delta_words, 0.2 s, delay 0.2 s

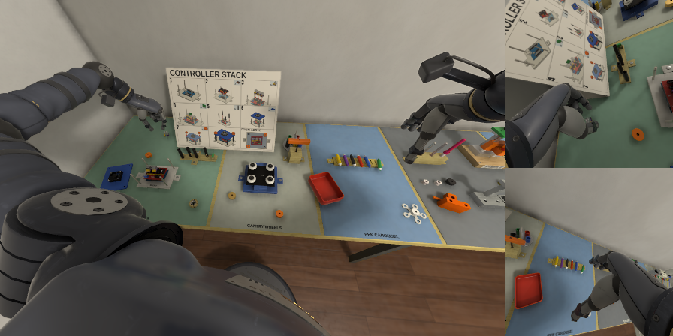R 356 268 277, 0 100 0, 45 0 89, 96, tips 15 -12 123, 21 106 124, 4 106 125, -13 107 122, -28 104 102. L -385 447 537, -14 99 -6, -91 -15 -38, 14, tips 15 -27 125, 15 -67 126, 6 -44 75, -10 -41 66, -22 -39 59. Head 27 53. Camera 1361, 0 80 60, 100 0 0

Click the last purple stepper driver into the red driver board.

R right 0 L left 5 down 36 away 49 cw 1 close 1t500500500i500501500m500500500r500500500l500500499
